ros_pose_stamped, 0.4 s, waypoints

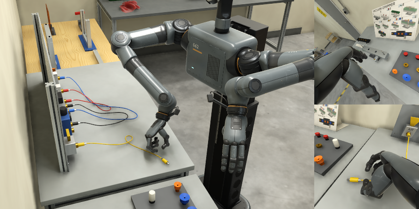R 409 44 42, 2 50 -86, 97 -21 -10, 11, tips 17 27 108, 26 65 109, 6 44 75, -13 40 66. L 441 435 303, 0 0 -100, -71 -71 0, 96, tips 17 13 122, 29 -106 123, 6 -107 125, -18 -107 121. Base. Camera 1175 1002 1075, -52 -66 -54, -80 61 2
right_pose: {position: {x: 0.4086, y: 0.0444, z: 0.0418}, orientation: {x: -0.761, y: -0.595, z: -0.170, w: 0.198}}
right_gripper: {position: 0.0105}
right_thumb: {thumb_x: 0.0168, thumb_y: 0.0273, thumb_z: 0.1077}
right_index: {index_x: 0.0256, index_y: 0.0651, index_z: 0.1087}
right_middle: {middle_x: 0.0056, middle_y: 0.0436, middle_z: 0.0750}
right_ring: {ring_x: -0.0131, ring_y: 0.0400, ring_z: 0.0664}
left_pose: {position: {x: 0.4410, y: 0.4348, z: 0.3030}, orientation: {x: 0.924, y: -0.383, z: -0.002, w: 0.001}}
left_gripper: {position: 0.0960}
left_thumb: {thumb_x: 0.0169, thumb_y: 0.0126, thumb_z: 0.1220}
left_index: {index_x: 0.0291, index_y: -0.1060, index_z: 0.1235}
left_middle: {middle_x: 0.0056, middle_y: -0.1069, middle_z: 0.1246}
left_ring: {ring_x: -0.0180, ring_y: -0.1070, ring_z: 0.1210}
base: {forward: 0.0000, left: 0.0000, turn_left: 0.000}

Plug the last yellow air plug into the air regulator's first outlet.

right_pose: {position: {x: 0.4109, y: 0.0727, z: 0.0062}, orientation: {x: -0.763, y: -0.591, z: -0.171, w: 0.197}}
right_gripper: {position: 0.0108}
right_thumb: {thumb_x: 0.0169, thumb_y: 0.0274, thumb_z: 0.1077}
right_index: {index_x: 0.0260, index_y: 0.0655, index_z: 0.1085}
right_middle: {middle_x: 0.0056, middle_y: 0.0434, middle_z: 0.0743}
right_ring: {ring_x: -0.0133, ring_y: 0.0407, ring_z: 0.0668}
